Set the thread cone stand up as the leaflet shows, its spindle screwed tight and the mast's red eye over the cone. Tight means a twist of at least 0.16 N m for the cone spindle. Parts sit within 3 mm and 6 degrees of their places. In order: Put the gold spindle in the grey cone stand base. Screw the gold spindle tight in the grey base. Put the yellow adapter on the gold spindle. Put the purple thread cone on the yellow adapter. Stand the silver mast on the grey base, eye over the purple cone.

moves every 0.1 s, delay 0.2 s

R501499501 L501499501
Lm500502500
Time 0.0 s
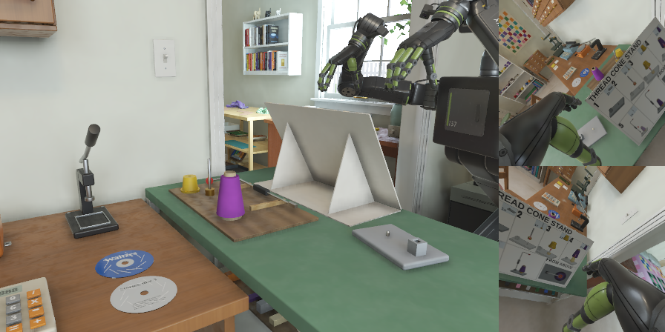C515 R576517565500600500403500476096t515488623i521606624m504606625r487607622l472604602e601516631 L592512469500600499597500524096t515512623i521394624m504394625r487393622l472396602e656520445

Li498500500m500519499r500511501l500502501
Li496500500m500544485r500542494l502524507
Li495500500m502555462r502563467l506554496
Lm502540457r503550448l507561468
Li498500500m502517470l505538455
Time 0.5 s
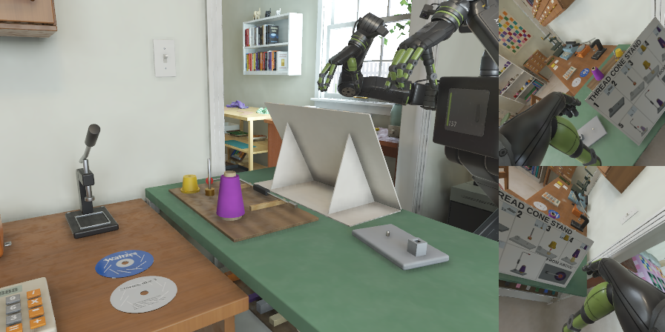C515 R576517565500600500403500476096t515488623i521606624m504606625r487607622l472604602e601516631 L592512469500600499597500524091t515512623i519394624m504417622r487411622l472403606e656520445

Ll501510465
Lm500501494l500499487
Lm500500495r500499495l501500495
R501497501 L501497501l501499497
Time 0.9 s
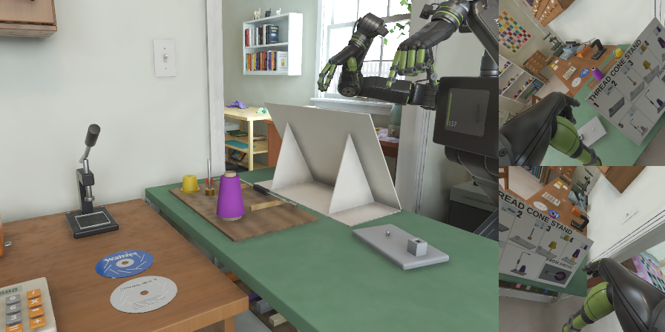C515 R576517565500600500403500476096t515488623i521606624m504606625r487607622l472604602e601516631 L592512469500600499597500524071t515512623i515395624m506457579r490461571l479462566e656521445

R501493501e500494500 L501492501r500500498l501500498e500494500
R501486501e500487500 L501486501r500500499l500500499e500487500
R501480501e500482500 L501480501l500500499e500482500
R501476501e500479499 L501476501e499478501
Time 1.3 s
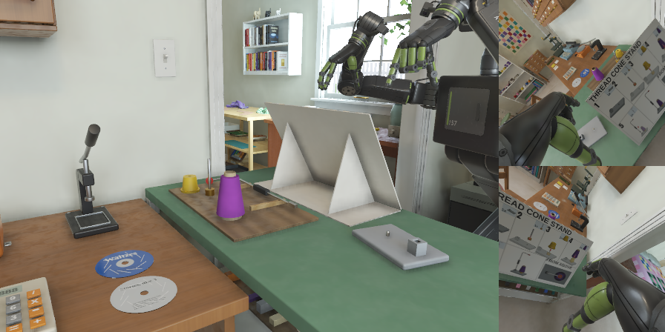C515 R576515565500600500403500476096t515488623i521606624m504606625r487607622l472604602e601515631 L592510469500600499597500524072t515512623i515394624m506457574r490460567l479461561e655519445

R501474501e500477498 L501474501e498477502
R501477501e500479499 L501477501e499479501
R501479500e500481500 L501479501e500480500
R501481500e500482500 L501480501e500481500
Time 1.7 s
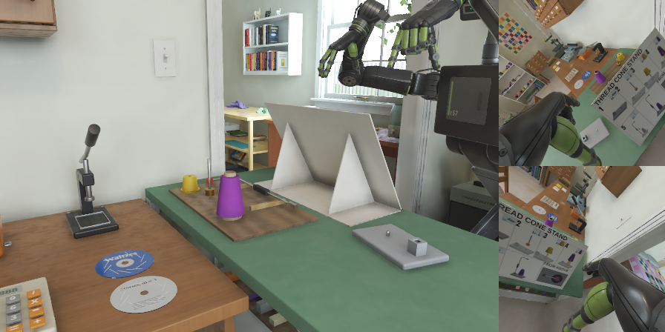C515 R576505565500600500403500476096t515488623i521606624m504606625r487607622l472604602e601505631 L592500469500600499597500524072t515512623i515394624m506457574r490460566l479461560e655510446

R501482501e500483500 L501481501e499483500
R501480501e500482500 L501480501e499482500
R501479501e500480500 L501478501e499480500
R502478501e500479500 L501478501e500479500
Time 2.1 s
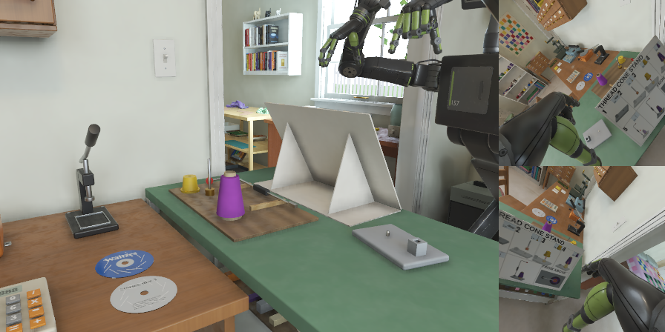C515 R576498565500600500403500476096t515488623i521606624m504606625r487607622l472604602e601497631 L592493469500600499597500524072t515512623i515394624m506457574r490460566l479461560e655502446

R501479501e500480500 L501479501e500480500
R501480501e500481500 L502480501e500481500
R501480501e500481500 L502479501e499481500
R501478501e500480500 L501478501e499480500
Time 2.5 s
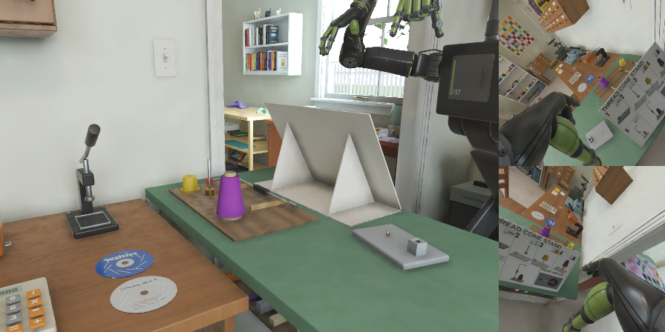C515 R576487565500600500403500476096t515488623i521606624m504606625r487607622l472604602e601488631 L592483469500600499597500524072t515512623i515394624m506457574r490460566l479461560e655493445

R501478501e500480500 L501478501e499479500
R501481501e500482501 L501481501e500481499
R502487501e500486502 L501486501e501486498
R502493501 L501493501
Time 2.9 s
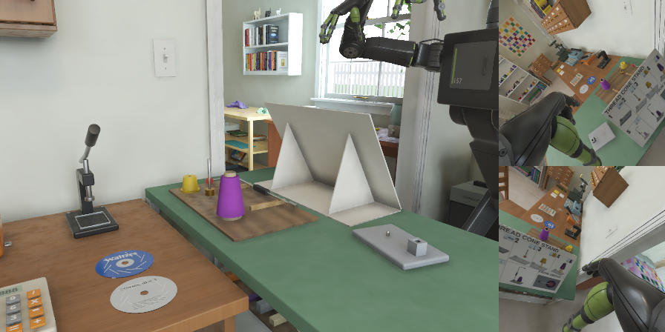C515 R576479565500600500403500476096t515488623i521606624m504606625r487607622l472604602e601479631 L592474469500600499597500524072t515512623i515394624m506457574r490460566l479461560e655484445

hold
hold
hold
hold
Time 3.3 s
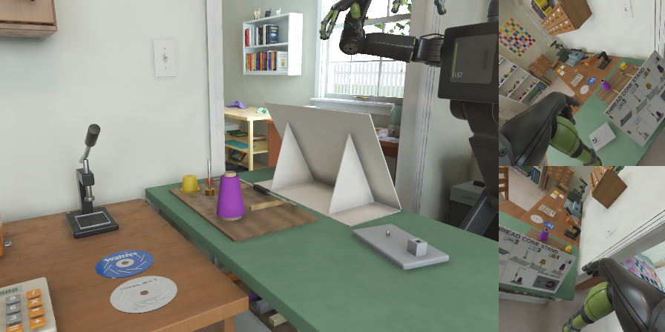C515 R576476565500600500403500476096t515488623i521606624m504606625r487607622l472604602e601475631 L591472469500600499597500524072t515512623i515394624m506457574r490460566l479461560e656480445

hold
B501501497
B503502489
R500499501 B506504479
B510505469
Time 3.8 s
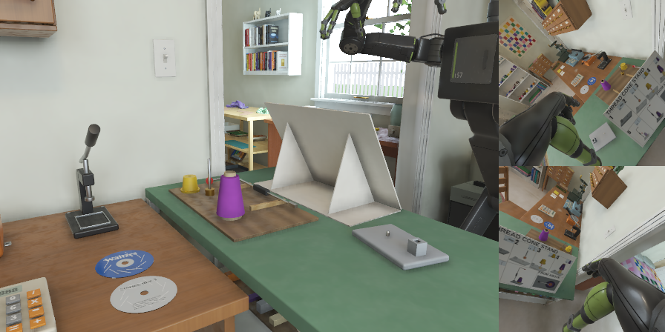C515 R576476565500600500403500477096t515488623i521606624m504606625r487607622l472604602e601475631 L591472470500600499597500524072t515512623i515394624m506457574r490460566l479461560e655480445

B513507460
B515509452
B517510444
B519511437
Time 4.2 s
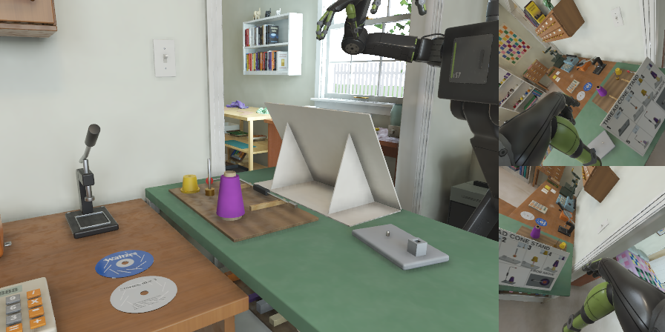C515 R574476572500600500401500483096t515488623i521606624m504606625r487607622l472604602e604475637 L583472475500600500599500517072t515512623i515394624m506457574r490460566l479461560e641480447

B521511432
B523512427
B524513423
B525513421
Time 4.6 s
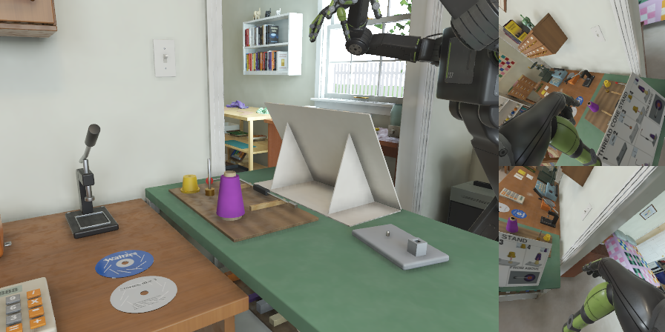C515 R570476590500600500400500504096t515488623i521606624m504606625r487607622l472604602e612475647 L559472494500600500600500497072t515512623i515394624m506457574r490460566l479461560e614480453

B526513420
B525514421
B524513422
B523512425
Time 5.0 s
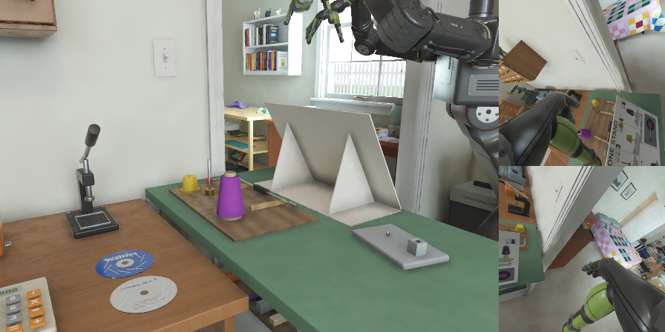C515 R570476610500600500403500525096t515488623i521606624m504606625r487607622l472604602e625475658 L539472518500600500597500476072t515512623i515394624m506457574r490460566l479461560e581480469

B522512428
B521512433
B519511440
B516509448
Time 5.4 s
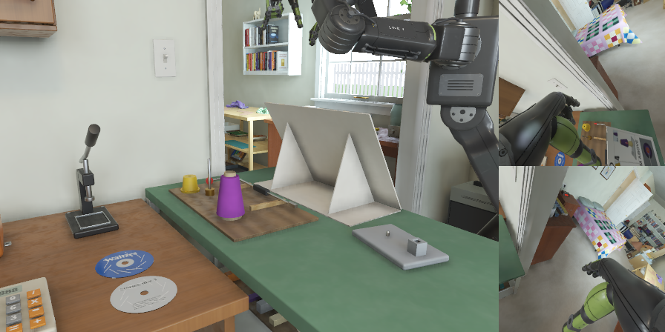C515 R577476634500600500413500549096t515488623i521606624m504606625r487607622l472604602e640475665 L523472553500600500588500452072t515512623i515394624m506457574r490460566l479461560e553480491

B514508455
B511506464
B508505473
B505503483
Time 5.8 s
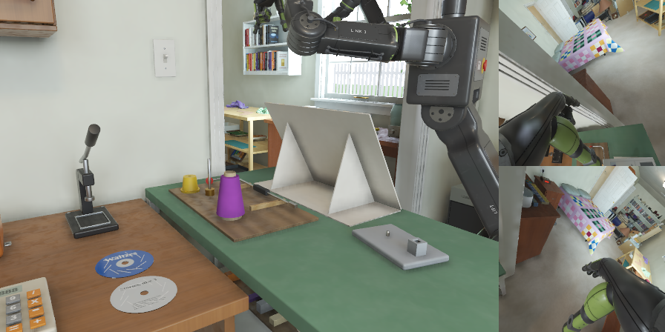C515 R582476646500600500421500561096t515488623i521606624m504606625r487607622l472604602e651475668 L517472574500600500579500439072t515512623i515394624m506457574r490460566l479461560e537480511

B502501492
hold
hold
hold
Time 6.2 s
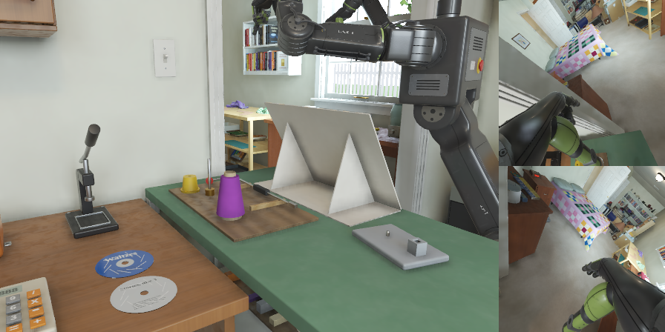C515 R586476652500600500426500567096t515488623i521606624m504606625r487607622l472604602e655475669 L516472585500600500575500434072t515512623i515394624m506457574r490460566l479461560e532480518

hold
hold
L499500489501496500500e500499486
L498502477503491500500e500499472
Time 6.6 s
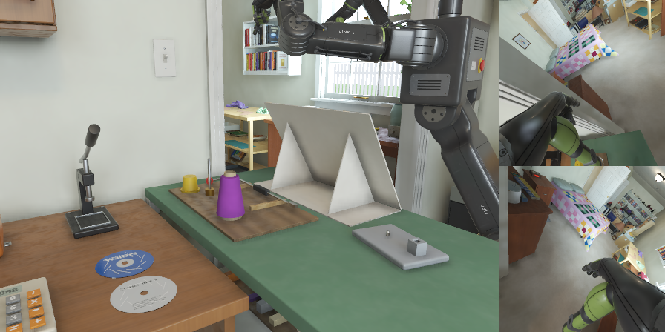C515 R587476652500600500426500567096t515488623i521606624m504606625r487607622l472604602e655475669 L517472585499600500575500434072t515512623i515394624m506457574r490460566l479461560e533480518

L493505465504488499500e502500457
L486510458505486499500e506500447
L480515455505485499500e511501443
L478518456505485498500t500495501i500504501e513505450
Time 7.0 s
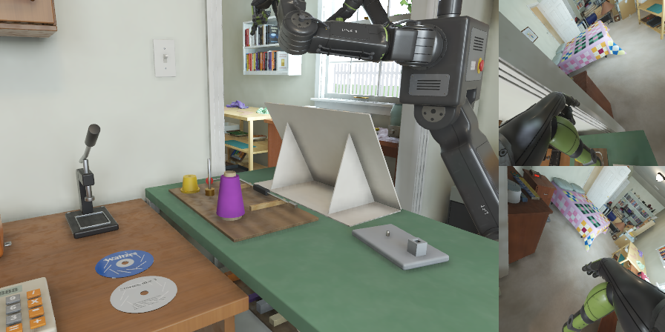C515 R587476652500600500426500567096t515488623i521606624m504606625r487607622l472604602e655475669 L514473577500600503582502442072t515512623i515394624m506457574r490460566l479461560e533479507

L477519457505486498500
L476520458505486499500t500492501i500508501
L475520459505486499500t500493501i500508501
L475521460505486499500t500489500i500512500
